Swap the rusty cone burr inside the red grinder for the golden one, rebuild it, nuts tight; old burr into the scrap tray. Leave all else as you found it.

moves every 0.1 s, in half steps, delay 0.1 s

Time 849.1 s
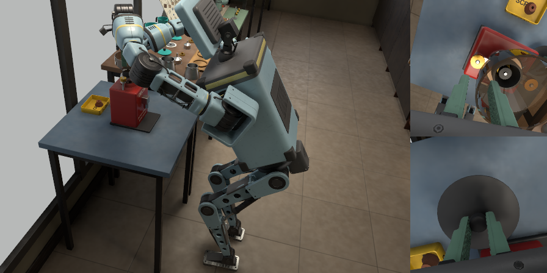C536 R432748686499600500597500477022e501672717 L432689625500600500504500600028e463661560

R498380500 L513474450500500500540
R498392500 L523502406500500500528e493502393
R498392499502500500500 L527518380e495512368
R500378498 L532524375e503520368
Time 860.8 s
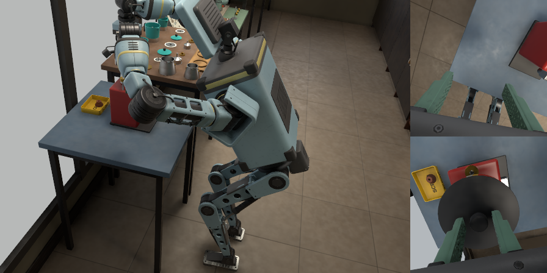C536 R433683640501600500597499476038e498651673 L445693576500600500504500600070e469669510

R500452500
R509464510500500500532
R524486531
R536500549
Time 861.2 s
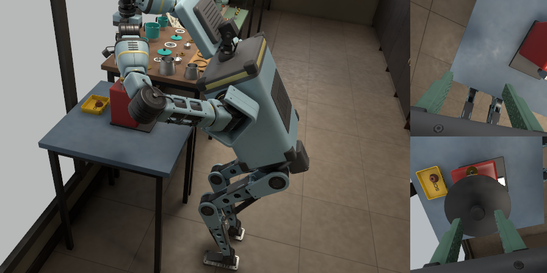C536 R435676642501600500597499476059e500648674 L445693576500600500504500600070e469669510

R542504554
R541504552
R546506555e543478578
R558512572500500500500e554484596
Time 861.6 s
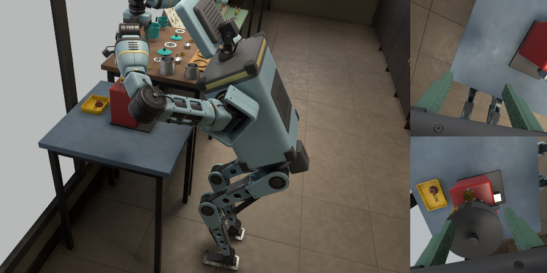C536 R444677654501600500597500476070e508643693 L445693576500600500504500600070e469669510

R571514590e555506618
R577516597e552530625
R575518597500500500500e557534612
R572516594e559538599
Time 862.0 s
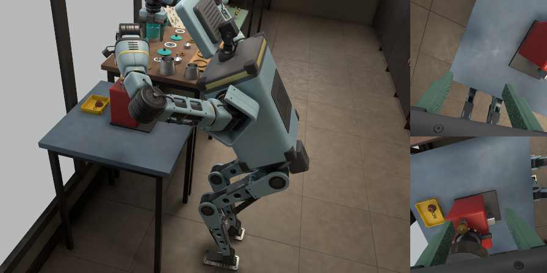C536 R460681675500600500597500476070e520647718 L445693577500600500504500600070e469669510

R567514583e553542584
R550512564
R531508542
R514502517
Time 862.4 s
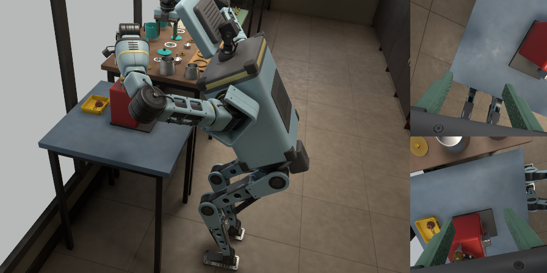C536 R471684689500600500597500476070e530654732 L445693577500600500504500600070e469669510

hold
hold
hold
hold
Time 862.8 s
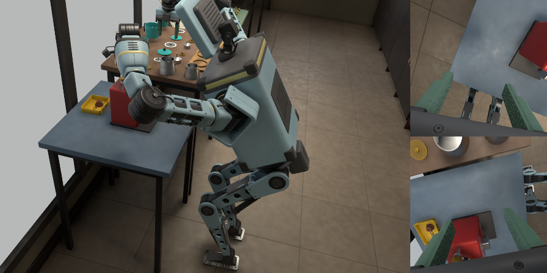C536 R472684689500600500597500476070e530654732 L445693576500600500504500600070e469669510

hold
hold
hold
hold
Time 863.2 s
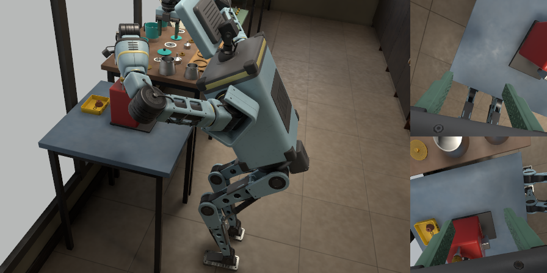C536 R472684689501600500597500476070e530654732 L445693576500600500504500600070e469669510

hold
hold
hold
hold
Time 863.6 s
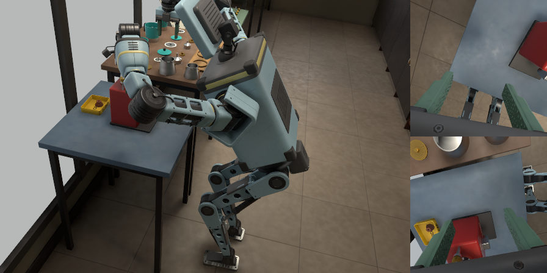C536 R472684689501600500597500476070e530654732 L445693576500600500504500600070e469669511

done
